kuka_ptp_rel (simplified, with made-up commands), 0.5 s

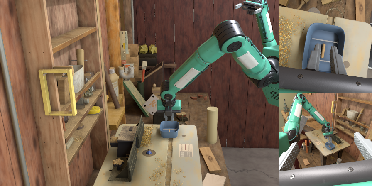R joints 76 13 -14 97 -59 85 -27, 465 -49 913, -36 93 -9, 90 37 22, 110. L joints 28 131 -74 114 -21 37 -91, 286 627 440, 39 -28 -88, -59 -81 -1, 19. Torso joints 738. Camera -904 1416 1069, 84 -44 -32, -48 -88 -5

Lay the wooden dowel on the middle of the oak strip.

R: PTP_REL {A1 -0.03, A2 0.05, A3 0.05, A4 0.04, A5 0.04, A6 0.02, A7 0.01}
L: PTP_REL {A1 0.50, A2 -5.41, A3 -4.06, A4 -1.08, A5 -1.36, A6 -4.86, A7 -1.81}
